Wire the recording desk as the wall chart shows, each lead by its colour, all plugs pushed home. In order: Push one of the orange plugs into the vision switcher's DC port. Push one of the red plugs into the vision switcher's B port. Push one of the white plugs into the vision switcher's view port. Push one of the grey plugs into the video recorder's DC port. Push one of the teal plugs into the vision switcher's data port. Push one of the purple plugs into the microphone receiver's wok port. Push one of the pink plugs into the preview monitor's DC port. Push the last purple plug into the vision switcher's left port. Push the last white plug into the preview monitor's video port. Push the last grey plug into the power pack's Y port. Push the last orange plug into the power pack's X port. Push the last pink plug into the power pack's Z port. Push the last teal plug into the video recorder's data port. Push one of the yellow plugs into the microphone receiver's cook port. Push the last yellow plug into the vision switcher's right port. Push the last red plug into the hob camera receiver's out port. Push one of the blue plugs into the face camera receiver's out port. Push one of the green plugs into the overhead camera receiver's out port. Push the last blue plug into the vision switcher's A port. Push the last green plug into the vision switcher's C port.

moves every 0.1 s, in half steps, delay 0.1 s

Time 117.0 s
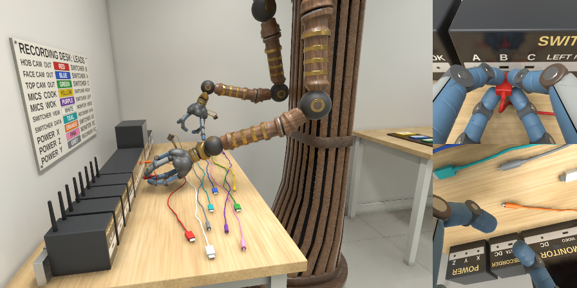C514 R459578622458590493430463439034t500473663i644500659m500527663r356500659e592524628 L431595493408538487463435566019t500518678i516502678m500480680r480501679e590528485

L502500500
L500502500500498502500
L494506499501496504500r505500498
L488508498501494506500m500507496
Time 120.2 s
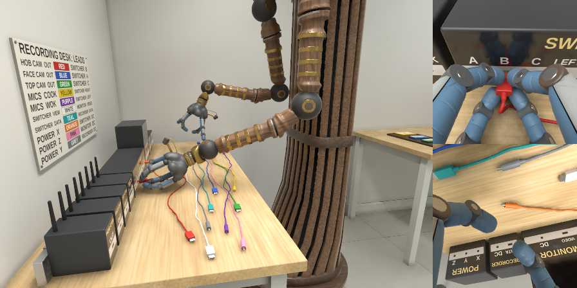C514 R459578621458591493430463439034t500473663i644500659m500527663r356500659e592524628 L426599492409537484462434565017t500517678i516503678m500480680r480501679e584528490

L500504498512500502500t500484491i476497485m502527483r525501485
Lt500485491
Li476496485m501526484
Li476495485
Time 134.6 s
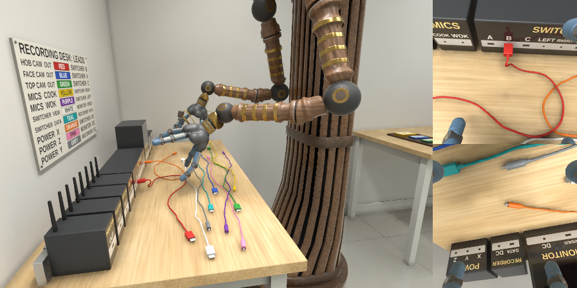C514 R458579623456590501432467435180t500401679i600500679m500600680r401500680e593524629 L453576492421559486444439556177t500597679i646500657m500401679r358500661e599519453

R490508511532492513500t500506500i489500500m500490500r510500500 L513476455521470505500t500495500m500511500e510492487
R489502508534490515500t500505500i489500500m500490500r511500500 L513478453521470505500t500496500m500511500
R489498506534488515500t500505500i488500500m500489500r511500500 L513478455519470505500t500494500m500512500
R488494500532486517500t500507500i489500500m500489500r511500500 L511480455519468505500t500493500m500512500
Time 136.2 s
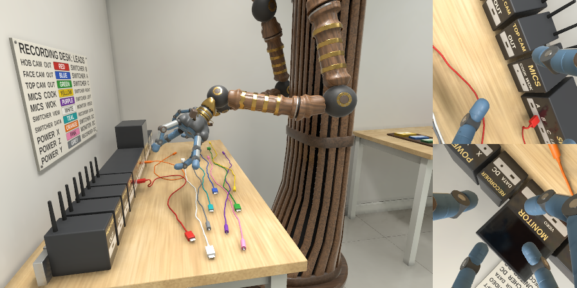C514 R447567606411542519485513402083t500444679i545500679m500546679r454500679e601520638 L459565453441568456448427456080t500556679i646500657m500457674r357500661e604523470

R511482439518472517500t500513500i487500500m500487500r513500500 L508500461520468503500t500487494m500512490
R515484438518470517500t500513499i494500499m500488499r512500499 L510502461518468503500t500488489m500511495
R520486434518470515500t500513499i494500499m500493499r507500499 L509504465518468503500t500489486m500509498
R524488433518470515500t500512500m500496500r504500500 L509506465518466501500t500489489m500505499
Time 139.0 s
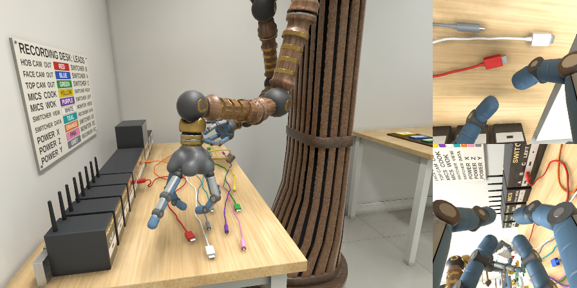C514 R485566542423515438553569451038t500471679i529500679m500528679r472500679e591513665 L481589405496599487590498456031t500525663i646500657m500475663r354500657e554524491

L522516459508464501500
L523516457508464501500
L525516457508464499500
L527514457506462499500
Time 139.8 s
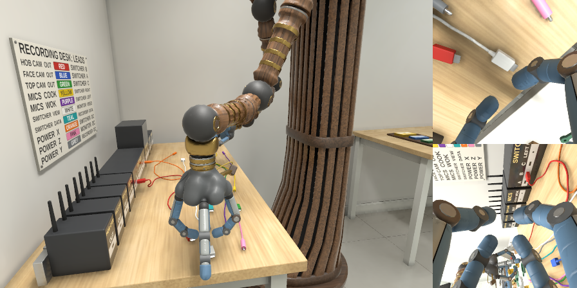C514 R484566542423515438553569451038t500471679i529500679m500528679r472500679e591513665 L492596386499600499599501510031t500525663i646500657m500475663r354500657e536517481

L515502480502486500500
L507500493500494500500
hold
hold
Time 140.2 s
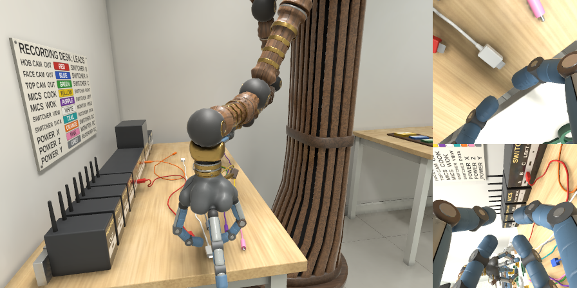C514 R485566542423515438553569451038t500471679i529500679m500528679r472500679e591513665 L493597383499600500599500517031t500525663i646500657m500475663r354500657e534516478

hold
hold
L503510509500498500500e495498505
L501526518500496500500
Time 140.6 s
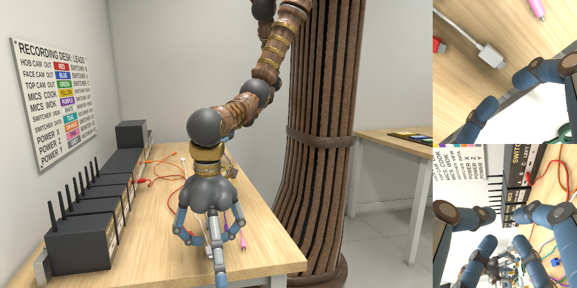C514 R485566542423515438553569451038t500471679i529500679m500528679r472500679e591512665 L493598384500600500598500517031t500525663i646500657m500475663r354500657e534516479

L500536526500494500500
L502542527500494498500
L503538519
L501528506
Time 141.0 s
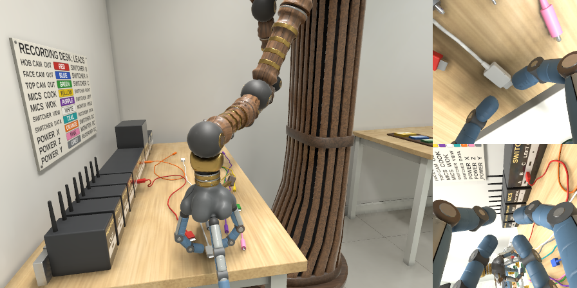C514 R485566542423515438553569451038t500471679i529500679m500528679r472500679e591512665 L493606388501600500598499521031t500525663i646500657m500475663r354500657e536517481

L502520502500500502500
L502516500
hold
L502500500
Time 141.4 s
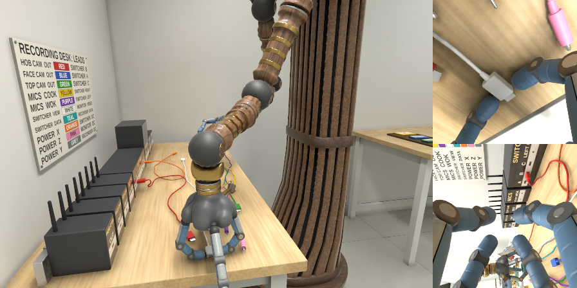C514 R485566542423515438553569451038t500471679i529500679m500528679r472500679e591512665 L493610388500600500598500521030t500525662i646500657m500475662r354500657e536517480

Lt500498500m500502500
Lt500496500m500504500
hold
Lt500496501m500504501
Lt500496501m500504501
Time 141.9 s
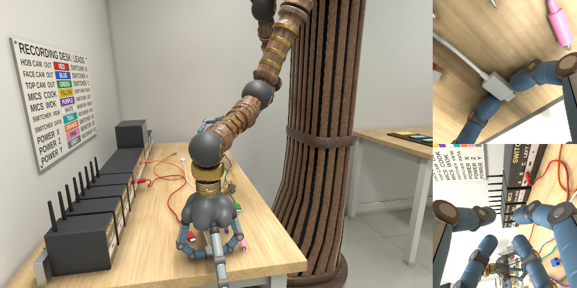C514 R485566542423515438553569451038t500471679i529500679m500528679r472500679e591512665 L493610388500600500598500521024t500521662i646500657m500478662r354500657e536517480

Lt500496501m500504501
Lt500500501m500501500
Lt500499498i498500502m500503497r502500502
Lt500497497i494500505m500506496r506500505
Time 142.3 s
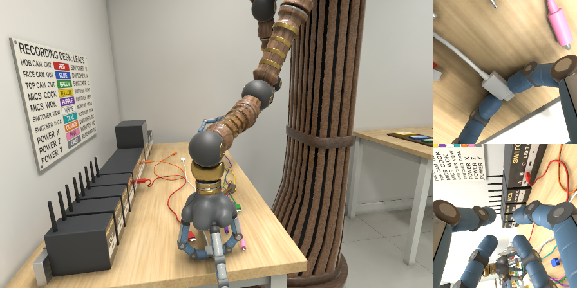C514 R485566542423515438553569451038t500471679i529500679m500528679r472500679e591512665 L493610388500600500598500521018t500518663i646500658m500481663r355500658e536517480

Li492500506r508500506
Li492500506r508500506
Li492500506r508500506
L502500500i492500506r508500505
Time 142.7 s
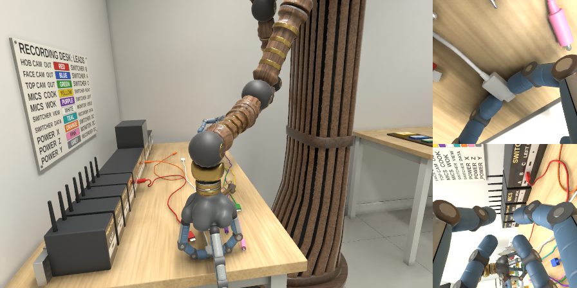C514 R485566542423515438553569451038t500471679i529500679m500528679r472500679e591512665 L493610388500600501598500521017t500518662i643500660m500482662r363500664e536517480

Lr508500505
Lr508500505
Li492500506r508500504
Lr508500504
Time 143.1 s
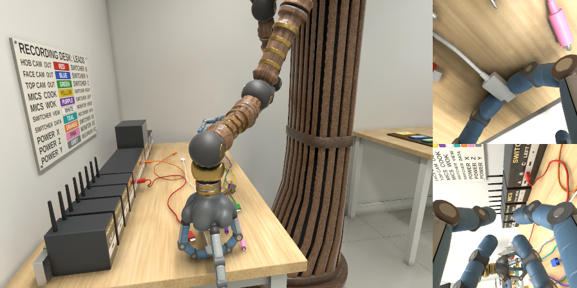C514 R485566542423515438553569451038t500471679i529500679m500528679r472500679e591512665 L493610389500600501598500521017t500518662i642500661m500482662r374500671e536517480

L502494500r507500504
L502486500
L502480500i492500506r504500503
L502478502i492500505m500505497r505500503
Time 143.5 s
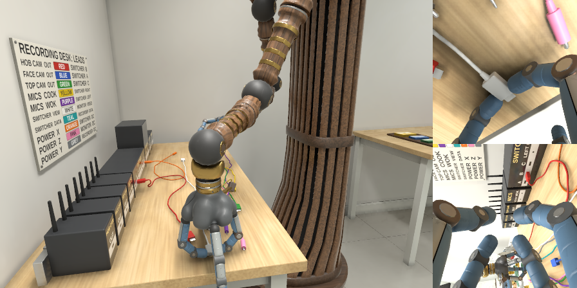C514 R485566542423515438553569451038t500471679i529500679m500528679r472500679e591512665 L493608388500600501598500521017t500518662i636500665m500482662r380500675e536517480

L500474502i492500505
L500468500i492500505
L502464502i492500504
L502466502i492500504
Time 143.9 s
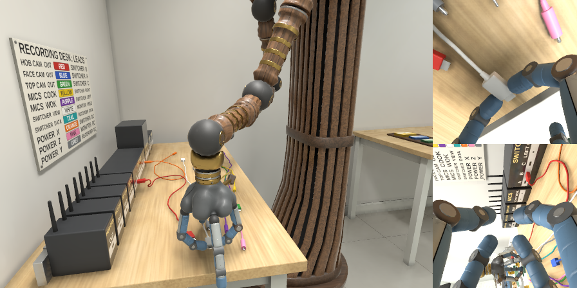C514 R485566542423515438553569451038t500471679i529500679m500528679r472500679e591512665 L493602388500600500598500521017t500518662i627500671m500482662r384500677e537517482

L502480500i493500504
hold
Li496500503
Li496500502
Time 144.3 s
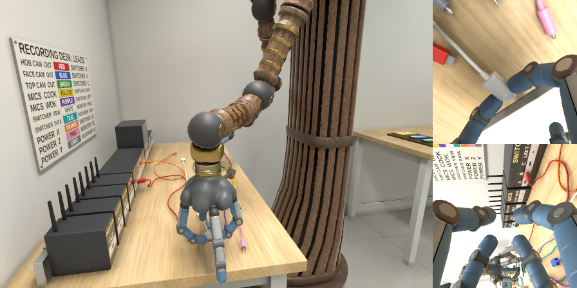C514 R485566542423515438553569451038t500471679i529500679m500528679r472500679e591512665 L493599388500600500598500521017t500518662i619500675m500482662r384500677e537518482

hold
L502506502
L502518502e492496499
L502526500
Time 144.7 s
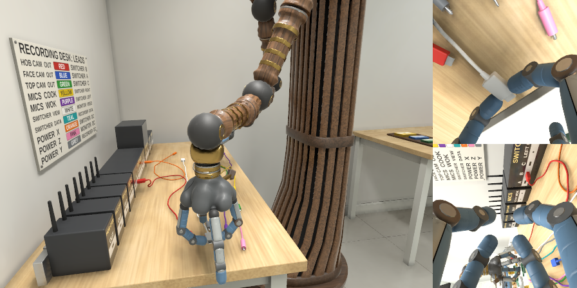C514 R485566542423515438553569451038t500471679i529500679m500528679r472500679e591512665 L493601388500600500598500521017t500518662i616500677m500482662r384500677e537517482

L500528500
L502528502
L502526502
L502518502t500498499i505499498m500503498r494500497
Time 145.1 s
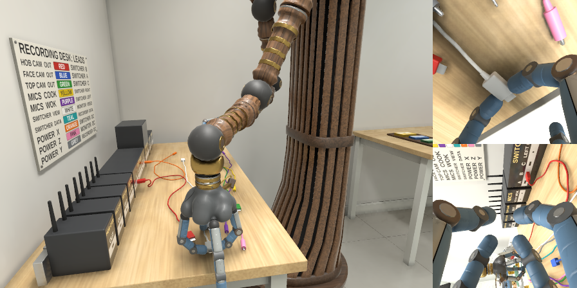C514 R485566542423515438553569451038t500471679i529500679m500528679r472500679e591512665 L493606388500600501598500521017t500518662i616501676m500482662r384500677e536517481

Lt500503500i518499490m500498499r483500491
Lt500506500i524500486m500494500r483500490
Lt500506501i524500485m500493501r481500487
Lt500504501i520500484r484500488
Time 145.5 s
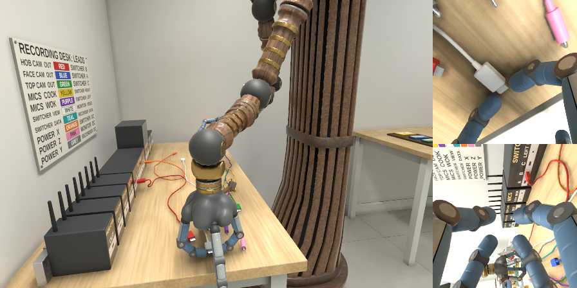C514 R484566542423515438553569451038t500471679i529500679m500528679r472500679e590512665 L493609388500600503598500521024t500523662i635500666m500479662r369500669e535516479

Li510500492
R504498503 Li504500497m500499500r493500495
hold
Li498500502
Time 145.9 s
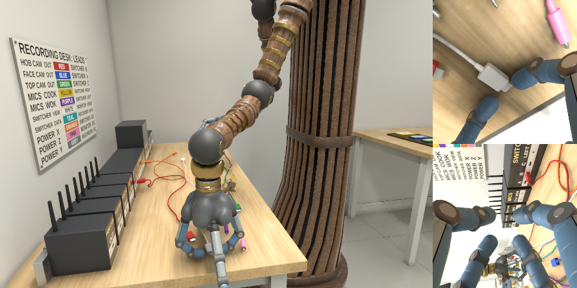C514 R485566542423515438553569451038t500471679i529500679m500528679r472500679e591512666 L493609388500600500598500521031t500525663i647500656m500475663r354500658e536517481

hold
L502490502
L502478500r498500498
L503466494
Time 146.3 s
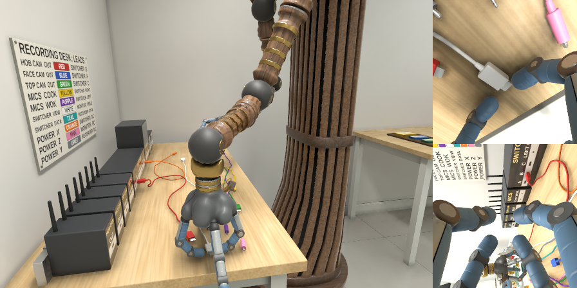C514 R485566542423515438553569451038t500471679i529500679m500528679r472500679e591512666 L493608388500600500598500521031t500525663i646500657m500475663r356500659e536517481

L504458488
L504454484
L505456482
L504470488
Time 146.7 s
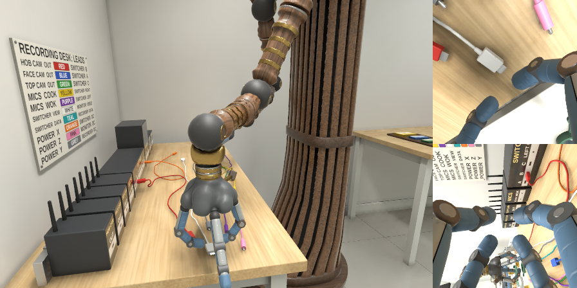C514 R485566542423515438553569451038t500471679i529500679m500528679r472500679e591512666 L494599386500600500598500521031t500525663i646500657m500475663r356500659e536517481

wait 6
L502498502
hold
hold
L500510512498496500500
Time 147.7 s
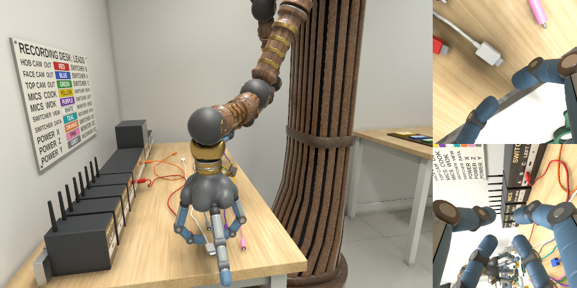C514 R485566542423515438553569451038t500471679i529500679m500528679r472500679e591512665 L494596385500600500598500521031t500525663i646500657m500475663r356500659e535516480

L500526524498494500500
L500538530500490500500e509508520
L499544532500488500500e507506519
L499540522
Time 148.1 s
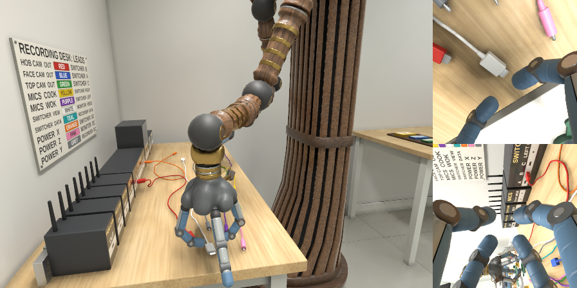C514 R485566542423515438553569451038t500471679i529500679m500528679r472500679e591512665 L494602389500600500597500526031t500525663i646500657m500475663r356500659e537517483

L503532509
L502524502
L502516500
L502508502
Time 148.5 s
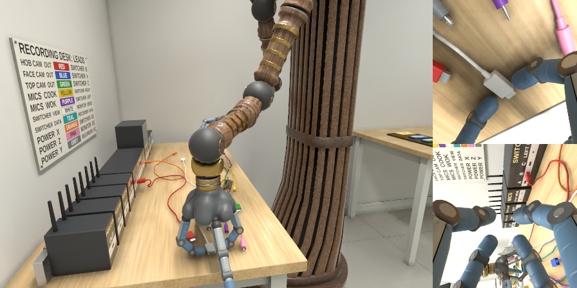C514 R485566542423515438553569451038t500471679i529500679m500528679r472500679e591512665 L493609391501600499596500528031t500525663i646500657m500475663r356500659e538518483

hold
hold
Lt500498501m500502501r498500498
Lt500496501m500504501
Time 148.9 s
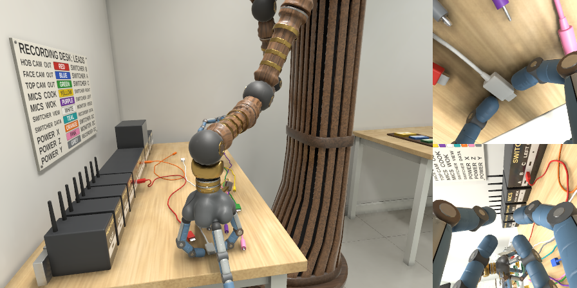C514 R485566542423515438553569451038t500471679i529500679m500528679r472500679e591512665 L493610391500600499596500528030t500524662i646500657m500475662r356500659e538518483

hold
Lt500496500m500504500
Lt500496500m500504500
Lt500496501m500504501
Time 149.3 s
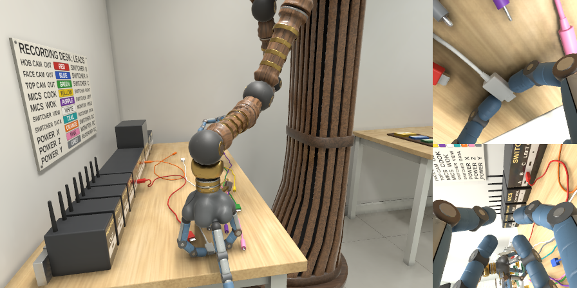C514 R485566542423515438553569451038t500471679i529500679m500528679r472500679e591513665 L493610391500600499596500528019t500519662i646500657m500480662r357500660e538518483

Lt500501500m501500500
Lt500498499i498500502m500504498r499500499
Lt500496497i493500506m500506496r504500503
Li490500508r508500506
